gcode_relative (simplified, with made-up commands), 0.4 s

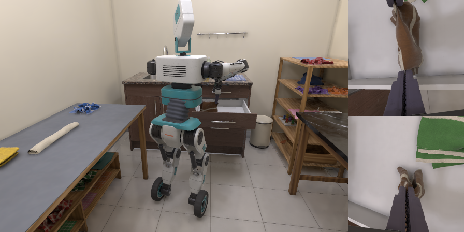R 592 -100 770, 35 15 -93, -88 -29 -38, 3. L 549 35 769, 39 -2 -92, -88 -29 -37, 2. Base. Camera -1282 -641 1351, 83 44 -35, 46 -89 -2

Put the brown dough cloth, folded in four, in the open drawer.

T1 G91 G1 X-24.2 Y-7.9 Z-24.6 A-0.6 B1.8 C0.1 S4.5
T2 G91 G1 X-24.1 Y-7.3 Z-24.8 A-0.5 B1.7 C0.1 S0.0
